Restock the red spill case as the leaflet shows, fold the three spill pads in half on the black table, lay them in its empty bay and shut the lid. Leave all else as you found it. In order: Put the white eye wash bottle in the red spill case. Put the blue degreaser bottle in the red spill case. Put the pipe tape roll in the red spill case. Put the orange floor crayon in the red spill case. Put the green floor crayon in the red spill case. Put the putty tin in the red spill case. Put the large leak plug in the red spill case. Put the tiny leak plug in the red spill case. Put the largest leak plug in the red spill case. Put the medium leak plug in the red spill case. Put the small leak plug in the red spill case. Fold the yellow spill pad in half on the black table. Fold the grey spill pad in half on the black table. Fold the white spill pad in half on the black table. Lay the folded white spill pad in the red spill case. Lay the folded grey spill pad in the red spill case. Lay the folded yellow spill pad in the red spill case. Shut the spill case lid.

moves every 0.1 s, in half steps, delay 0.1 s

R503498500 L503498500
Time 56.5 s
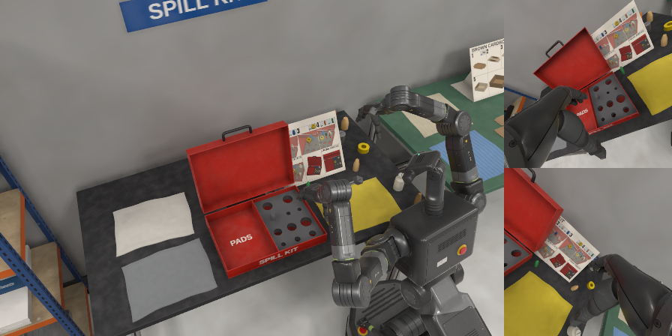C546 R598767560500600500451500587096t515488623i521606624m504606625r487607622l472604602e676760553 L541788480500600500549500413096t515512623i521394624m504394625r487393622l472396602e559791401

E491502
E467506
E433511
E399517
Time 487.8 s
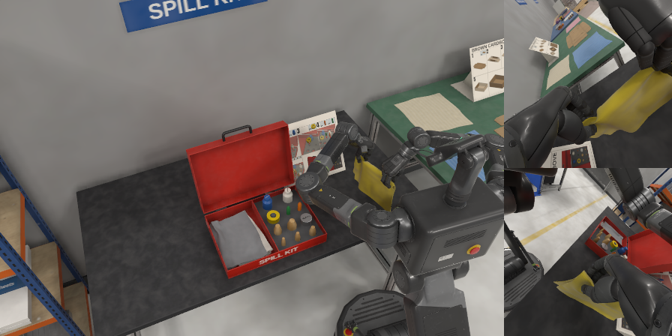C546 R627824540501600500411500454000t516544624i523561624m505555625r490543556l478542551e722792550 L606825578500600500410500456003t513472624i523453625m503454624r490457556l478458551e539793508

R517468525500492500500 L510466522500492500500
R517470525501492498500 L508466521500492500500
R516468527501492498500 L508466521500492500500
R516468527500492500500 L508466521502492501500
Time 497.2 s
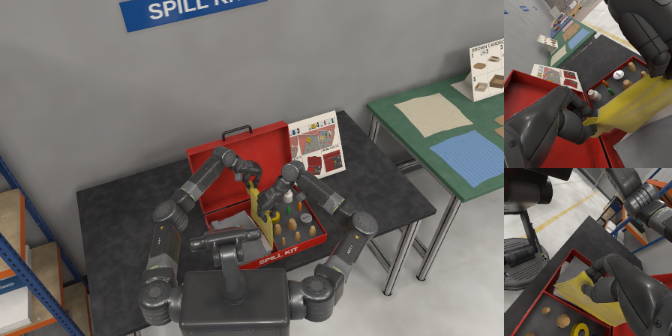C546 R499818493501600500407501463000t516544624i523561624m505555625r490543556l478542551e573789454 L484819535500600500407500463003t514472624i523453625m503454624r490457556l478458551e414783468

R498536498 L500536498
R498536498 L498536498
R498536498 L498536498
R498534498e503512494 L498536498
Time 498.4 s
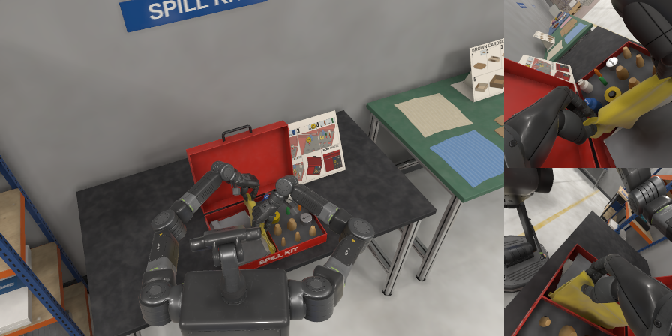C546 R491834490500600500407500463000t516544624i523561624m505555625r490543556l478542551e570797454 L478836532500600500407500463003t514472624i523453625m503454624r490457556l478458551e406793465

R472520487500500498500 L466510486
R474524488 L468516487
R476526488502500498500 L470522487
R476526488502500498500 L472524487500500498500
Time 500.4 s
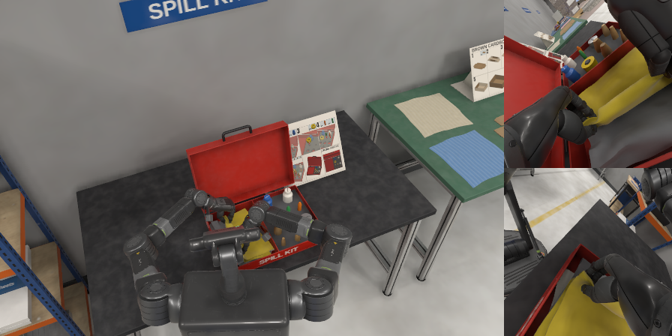C546 R469859481506600502407506463000t516544624i523561624m505555625r490543556l478542551e555808456 L454860523506600502407506463003t514472624i523453625m503454624r490457556l478458551e383809452

R497504495
L498500498
hold
hold
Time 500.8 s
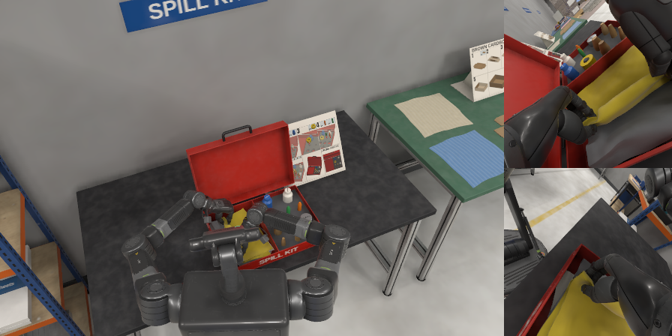C546 R468861480506600502407507463000t516544624i523561624m505555625r490543556l478542551e555809456 L453861523506600502407506463003t514472624i523453625m503454624r490457556l478458551e382809452

hold
L500498498
hold
R502498500 L502498498
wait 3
Rt501515494 Li498508497m502506497
Rt500509496i499498499m501495497r500499502l500499501 Lt502485496i499503498m503501498r500501502l500501501
Rt500496499i500501500m501502499r500499504l501498505 Lt502492499i501490502m503492500r500502506l501501503
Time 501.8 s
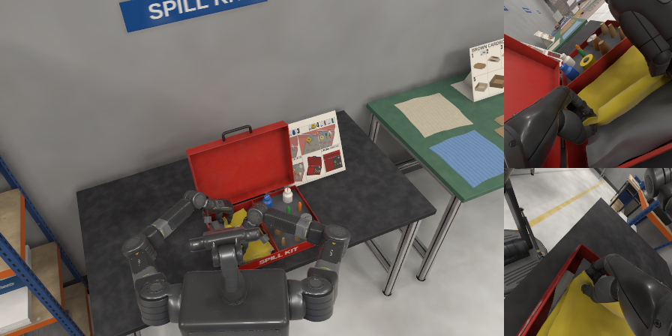C546 R468861481506600502407507463000t516544624i523561624m505555625r490543556l478542551e555809456 L454861523506600502407506463003t514472624i524453625m503454625r490457556l478458551e383809452

Rt499487500i500502501m501508499r500496507l501498508 Lt501497500i500485501m502484501l501503506
Rt498486501i501502502m500508500r500498508 Lt501499500i500486500m501484500r500501504l501502507
Rt498488501m500508501 Li499489499m501487500r500500502
Rt500495501m500503501l500500502 Li500496500m501495500r500500502
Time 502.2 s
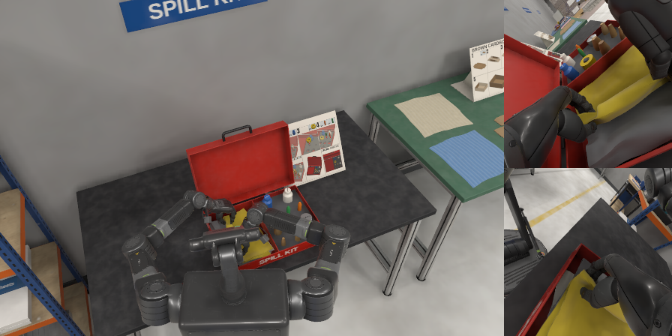C546 R468861481507600502407507463017t515531624i524563626m506563625r490540565l479539559e555809456 L454861523506600502407506463017t515469624i524437625m506436625r490459562l479461558e383809452

Rt500499500 Lm500500501r500500502
Ri500500499m500499500r500500501 Lr500500502l500500501
Li500501500r500500502
hold
Lr500501501
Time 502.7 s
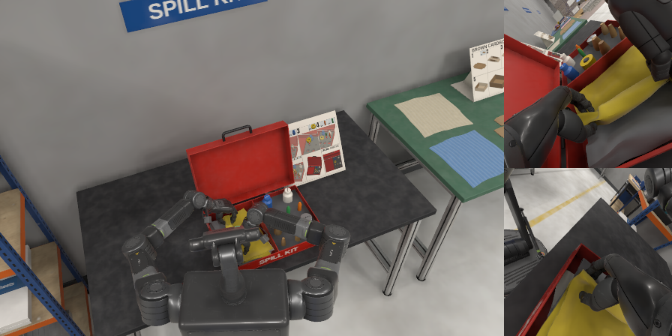C546 R468861481506600502407507463018t515530624i524563625m506563625r490540566l479539560e555809456 L454861523506600502407506463018t515470624i524436626m506436626r490459566l479461560e383809452

Lr500501501
R501498496500500502500 L501498496
R499498496499500504500 L497498495500500502500
R497498495499500506500 L495498493499500506500
R497498493497500508500 L491498492499500508500
R495500493496500512500 L489498490496500510500
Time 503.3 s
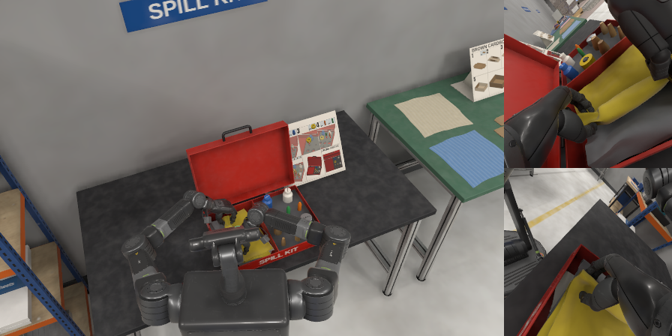C546 R468860480503600501407503463018t515530624i524563625m506563625r490540566l479539560e555810456 L453861522503600502407504463018t515470624i524436626m506436626r490460566l479461560e382808452

R493500491496502513500 L487500490496500510500
R491500491496502513500 L488500488496500512500
R493498491496500513500 L486500488496500512500
R493500491494500513500 L486500488496500512500
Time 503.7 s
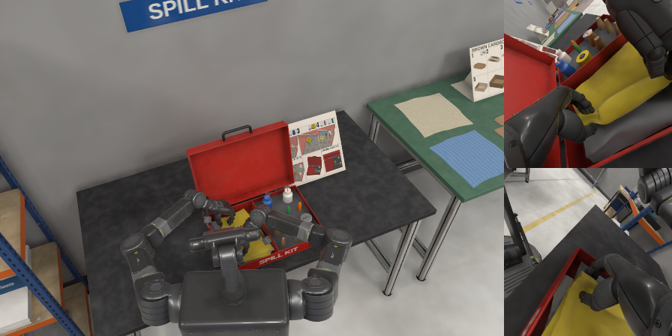C546 R466861479495600498407494463018t515530624i524563625m506563625r490540566l479539560e557813454 L450861520496600499407496463018t515470624i524436626m506436626r490460566l479461560e381807453

R493500493493500515500 L486498488496498512500
R491500491493500515500 L487494490496500512500
R491498491496500513500 L487490492496500512500
R491492492496500513500 L489488492494500511500
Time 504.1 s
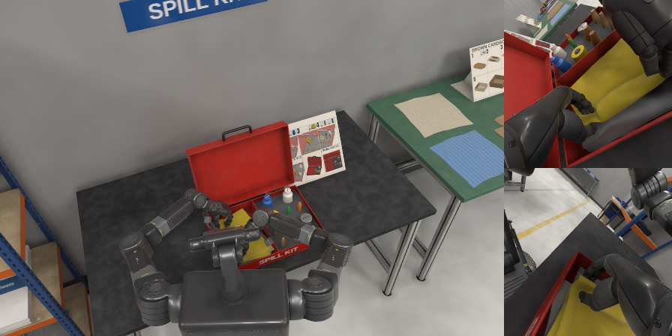C546 R464861477486599494408485464018t515530624i524563625m506563625r490540566l479539560e558816451 L447861518490599497408489463018t515470624i524436626m506436626r490460566l479461560e381805453

R491486494496500513500 L489486492494500511500
R491480494496500513500 L491482492496500510500
R491478494496500512500 L495480493499500508500
R495476493497500506500 L501476494500500502500
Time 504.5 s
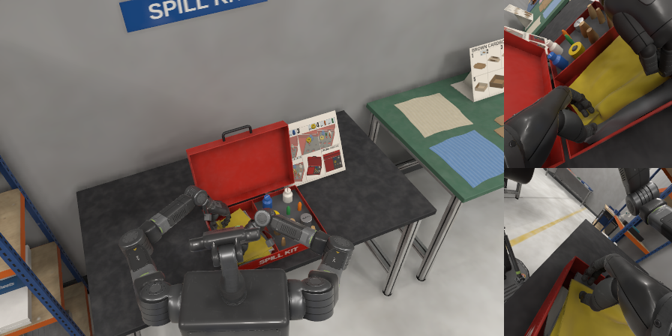C546 R462858476478597492410476464018t515530624i524563625m506563625r490540566l479539560e558818450 L445859517483598494409482463018t515470624i524436626m506436626r490460566l479461560e381802454

R501474494501500496500 L507472495501500496500
R507470497504500488500 L511470494504500490500
R509470497506500487500e507466517 L511470494504500490500
R511470498506500487500 L511470494504500490500
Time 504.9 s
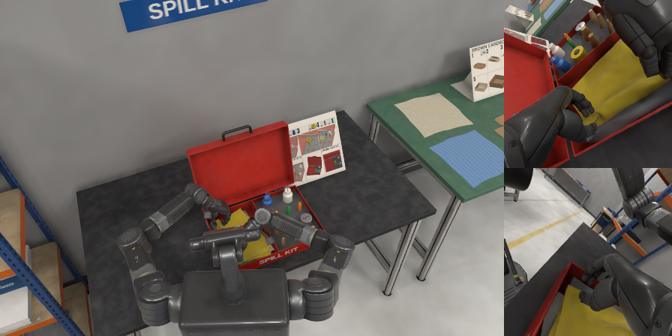C546 R463853476482598493409480464018t515530624i524563625m506563625r490540566l479539560e559814452 L446853516487599495408486463018t515470624i524436626m506436626r490460566l479461560e379801454

R511470498506500487500 L511470496504500490500
R509474497504500487500 L511474496504500490500
R507478497504500490500 L509478495
R505482497503500492500 L509484495501500496500
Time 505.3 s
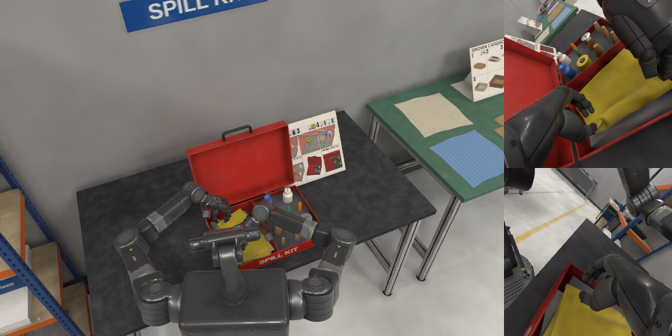C546 R464849476489599496408488464018t515530624i524563625m506563625r490540566l479539560e559809455 L448849516492600497408491463018t515470624i524436626m506436626r490460566l479461560e377801453

R505486497503500494500 L507486497503500496500
R502492498501500496500
R502496498
hold
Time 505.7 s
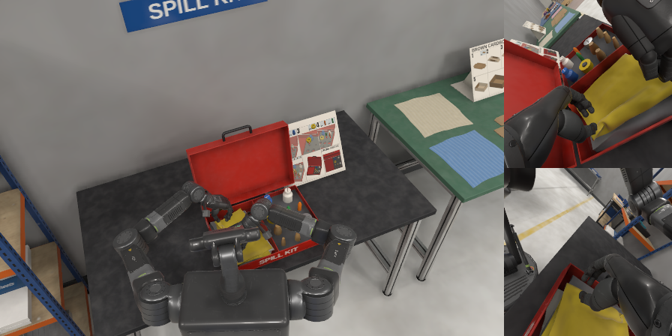C546 R465847476492600497407492463018t515530624i524563625m506563625r490540566l479539560e559807455 L449847516494600498407494463018t515470624i524436626m506436626r490460566l479461560e377801453

hold
R504500501 L504498501
R510502504 L510500502
R515504507 L515504505
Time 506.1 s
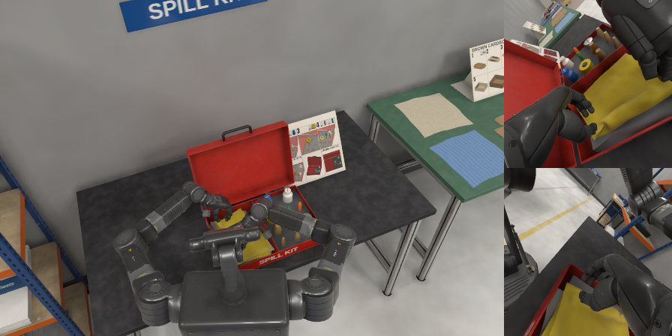C546 R466847476492600497407492463018t515530624i524563625m506563625r490540566l479539560e559807455 L450847516494600498407494463018t515470624i524436626m506436626r490460566l479461560e378801453

R521506509 L519506507
R526508514 L523508510
R530510517 L527510510498500500500
R531512519 L527514510
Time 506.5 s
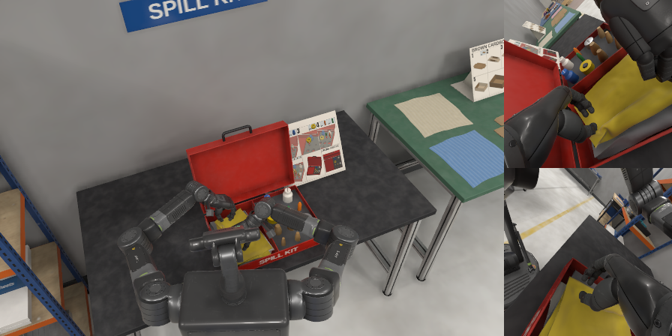C546 R471849480492600497407492463018t515530624i524563625m506563625r490540566l479539560e562808454 L454850518494600497407493463018t515470624i524436626m506436626r490460566l479461560e382802455

R530516517 L527516508
R526520514 L521520507
R520524511 L517522507
R515528508500498500500 L511526506e515504505
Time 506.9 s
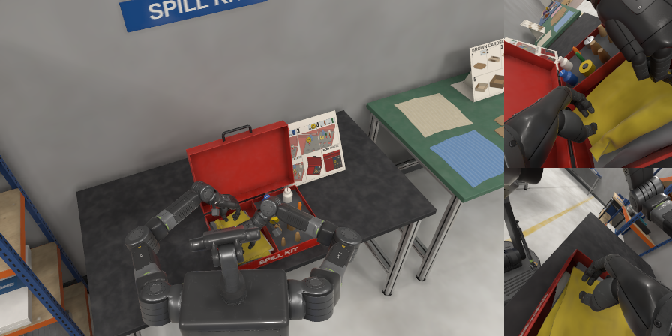C546 R475854483492600497407491463018t515530624i524563625m506563625r490540566l479539560e563809452 L458854520494600497407493463018t515470624i524436626m506436626r490460566l479461560e387803457

R511530506 L510528504
R508530503 L506526503
R506526501 L504522501
R504520501 L502516500
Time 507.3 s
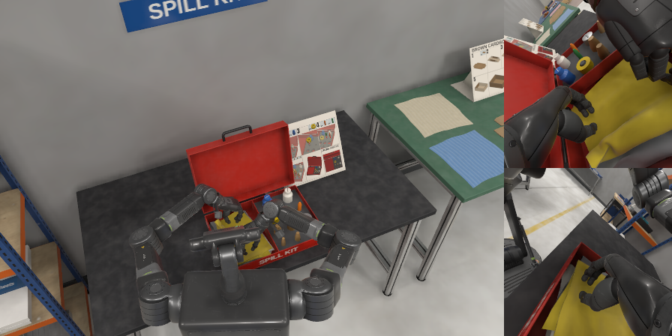C546 R477859484492600497408491463018t515530624i524563625m506563625r490540566l479539560e563811451 L459859521494600497407493463018t515470624i524436626m506436626r490460566l479461560e389805457

R502514500 L502512498
L502506498
R500502498
hold
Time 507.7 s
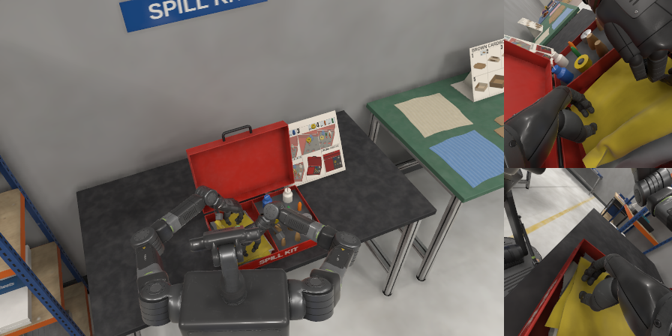C546 R477861484492600497408491463018t515530624i524563625m506563625r490540566l479539560e563812451 L460861521494600497407493463018t515470624i524436626m506436626r490460566l479461560e390805457

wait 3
R500500498
hold
L498500498
R500500498
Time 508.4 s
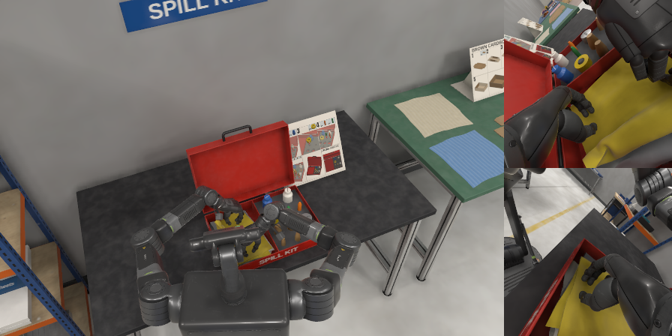C546 R477861484492600497408491463018t515530624i524563625m506563625r490540566l479539560e563812451 L460861521494600497407493463018t515470624i524436626m506436626r490460566l479461560e390805457

hold
R498502498 L500498498
L500500498
hold
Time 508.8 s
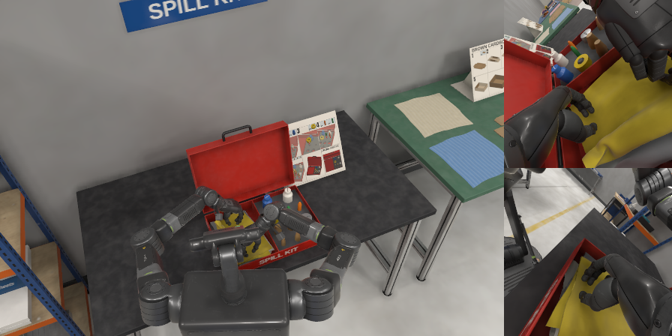C546 R477862484492600497408491463018t515530624i524563625m506563625r490540566l479539560e563813451 L460861521494600497407493463018t515470624i524436626m506436626r490460566l479461560e390806457

R500500498 L500500498
hold
R500502498 L500500498
hold
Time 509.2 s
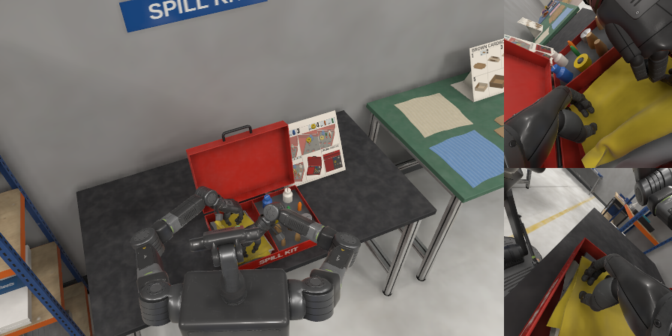C546 R477862484492600497408491463018t515530624i524563625m506563625r490540566l479539560e563813451 L460861521494600497407493463018t515470624i524436626m506436626r490460566l479461560e390806457

hold
R498500498 L499498496
R497500493 L499500494
R497502491 L497500491
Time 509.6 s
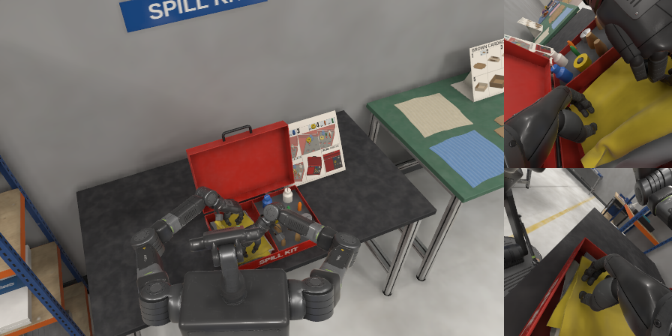C546 R477863483492600497408491463018t515530624i524563625m506563625r490540566l479539560e563813451 L460862521494600497407493463018t515470624i524436626m506436626r490460566l479461560e389806457

R498500489t500501500 L497500491
R498500489 L497498491
R498498489i500500501 L500500490
R498500489500502500500 L500500490
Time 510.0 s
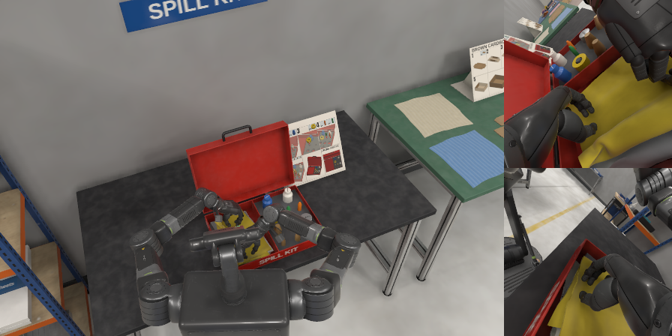C546 R476863482492600497408491463018t514531624i524563625m506563625r490540566l479539560e563813450 L459862519494600497407493463018t515470624i524436626m506436626r490460566l479461560e388806456

R498500489t501500501 L500500490500502502500
R496500489 L499498492
R495498491 L499498492
R496500489 L497500491
